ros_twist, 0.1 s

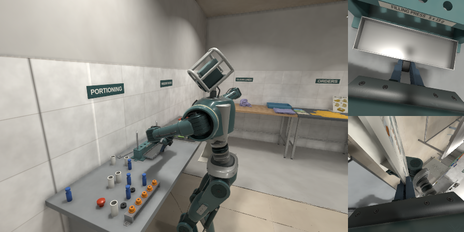R 108 -409 187, -40 61 -68, -87 -1 50, 2. L 428 -119 36, 46 0 -89, 0 -100 0, 20. Base. Camera -134 976 638, 38 -89 -25, -92 -39 1

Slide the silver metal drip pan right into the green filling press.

right_twist: {linear: {x: 0.000, y: 0.000, z: 0.000}, angular: {x: 0.00, y: 0.00, z: 0.00}}
right_gripper: {position: 0.000}
left_twist: {linear: {x: 0.079, y: -0.002, z: -0.005}, angular: {x: 0.00, y: 0.00, z: 0.00}}
left_gripper: {position: 0.011}
cmd_vel: {linear: {x: 0.000, y: 0.000}, angular: {z: 0.00}}
